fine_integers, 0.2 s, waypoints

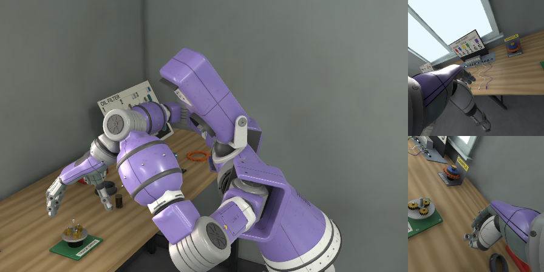R 529 -293 152, 0 0 -100, 100 -9 0, 26, tips 14 24 124, 24 65 125, 6 67 125, -10 43 56. L 463 308 381, 0 0 -100, -100 0 0, 96, tips 15 12 123, 21 -106 124, 4 -106 125, -13 -107 122. Base. Camera 267 1314 933, -7 -93 -36, -100 7 1
52868,-29269,15186,-23209,-21169,11,2635,1447,2448,12428,2379,6507,12545,617,6659,12519,-1039,4289,5567,46333,30837,38063,-22211,22209,-43,9600,1506,1204,12307,2107,-10569,12422,400,-10622,12529,-1252,-10690,12154,0,0,0

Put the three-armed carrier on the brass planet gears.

55943,-19569,15229,-22896,-21442,-3,1154,1747,4148,12028,2225,5741,12340,619,5903,12295,-1036,4264,5593,46342,30876,38018,-22223,22215,-3,9600,1506,1204,12307,2107,-10568,12422,400,-10622,12529,-1252,-10690,12154,-33,-56,1
